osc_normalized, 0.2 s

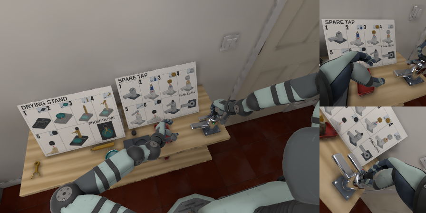R 490 -158 148, 0 1 -100, 99 15 1, 18, tips 13 25 104, 19 55 105, 5 56 105, -9 36 47. L 464 70 164, 9 -75 -65, -99 -13 1, 50, tips 12 -8 105, 20 -71 105, 5 -71 105, -8 -34 55. Base. Camera 109 218 909, 55 -13 -83, -28 -96 -3

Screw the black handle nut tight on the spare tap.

[0.000, -0.003, 0.000, -0.003, 0.009, -0.552, 0.93, 0.000, 0.000, 0.000, 0.000, 0.000, 0.000, 0.000, 0.000, 0.000, 0.000, 0.000, 0.000, 0.000, -0.004, 0.000, 0.000, 0.000, 0.000, -0.26, 0.000, 0.000, 0.000, 0.000, 0.000, 0.000, 0.000, 0.000, 0.000, 0.000, 0.000, 0.000, 0.000, 0.000, 0.000]
